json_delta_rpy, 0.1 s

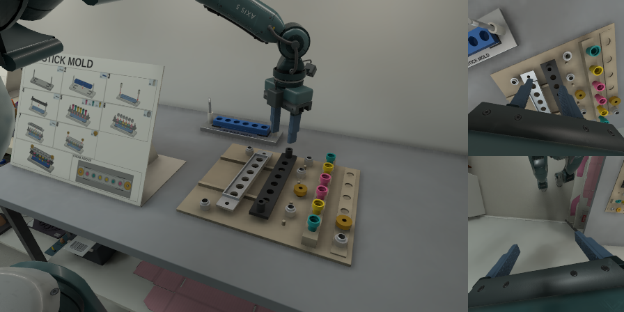R 317 -153 492, 0 0 -100, 0 100 0, 110. L 313 573 102, 0 1 -100, 60 -80 0, 52. Base. Camera 246 -42 425, -7 84 -54, 100 8 0

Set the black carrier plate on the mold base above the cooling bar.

{"left": {"position": {"x": -2.0, "y": -10.2, "z": -2.1}, "rotation": {"roll": 0.1, "pitch": 0.0, "yaw": 3.9}}}
